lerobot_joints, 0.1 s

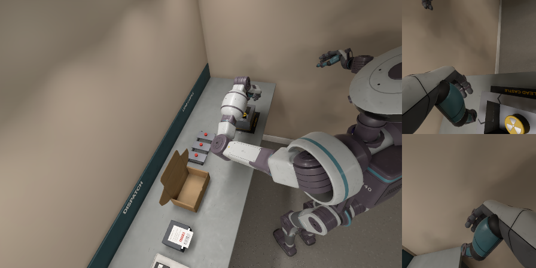R joints 82 92 -83 132 21 -51 147, 612 -427 365, 71 45 -54, 53 -85 0, 43, tips 22 26 153, 34 90 154, 9 89 155. L joints 64 23 -55 83 67 -68 -52, 767 -26 146, 33 7 -94, 1 100 8, 43, tips 21 -26 153, 34 -89 154, 9 -89 154. Torso joints 564. Base. Camera -195 592 1204, 62 -13 -77, -39 -90 -17
{"right_j1.pos": 81.9, "right_j2.pos": 92.0, "right_j3.pos": -83.1, "right_j4.pos": 132.2, "right_j5.pos": 21.5, "right_j6.pos": -51.2, "right_j7.pos": 146.6, "right_grip.pos": 36, "right_thumb_x.pos": 21.7, "right_thumb_y.pos": 26.1, "right_thumb_z.pos": 152.8, "right_index_x.pos": 34.0, "right_index_y.pos": 89.8, "right_index_z.pos": 154.1, "right_middle_x.pos": 9.4, "right_middle_y.pos": 88.8, "right_middle_z.pos": 154.8, "left_j1.pos": 63.8, "left_j2.pos": 22.5, "left_j3.pos": -55.4, "left_j4.pos": 83.1, "left_j5.pos": 66.9, "left_j6.pos": -68.1, "left_j7.pos": -52.1, "left_grip.pos": 36, "left_thumb_x.pos": 21.0, "left_thumb_y.pos": -26.4, "left_thumb_z.pos": 152.7, "left_index_x.pos": 33.9, "left_index_y.pos": -89.4, "left_index_z.pos": 154.3, "left_middle_x.pos": 9.0, "left_middle_y.pos": -89.3, "left_middle_z.pos": 154.4, "t1.pos": 564.3, "forward.pos": 0.0, "left.pos": 0.0, "turn_left.pos": 0.0}

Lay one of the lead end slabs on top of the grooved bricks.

{"right_j1.pos": 81.9, "right_j2.pos": 92.1, "right_j3.pos": -83.1, "right_j4.pos": 132.2, "right_j5.pos": 21.5, "right_j6.pos": -51.2, "right_j7.pos": 146.6, "right_grip.pos": 36, "right_thumb_x.pos": 21.7, "right_thumb_y.pos": 26.2, "right_thumb_z.pos": 152.8, "right_index_x.pos": 34.1, "right_index_y.pos": 89.7, "right_index_z.pos": 154.1, "right_middle_x.pos": 9.4, "right_middle_y.pos": 88.8, "right_middle_z.pos": 154.8, "left_j1.pos": 63.8, "left_j2.pos": 22.6, "left_j3.pos": -55.4, "left_j4.pos": 83.3, "left_j5.pos": 66.8, "left_j6.pos": -68.0, "left_j7.pos": -52.0, "left_grip.pos": 36, "left_thumb_x.pos": 21.0, "left_thumb_y.pos": -25.9, "left_thumb_z.pos": 152.8, "left_index_x.pos": 33.9, "left_index_y.pos": -89.2, "left_index_z.pos": 154.3, "left_middle_x.pos": 9.1, "left_middle_y.pos": -89.7, "left_middle_z.pos": 154.4, "t1.pos": 564.4, "forward.pos": 0.0, "left.pos": 0.1, "turn_left.pos": 0.0}
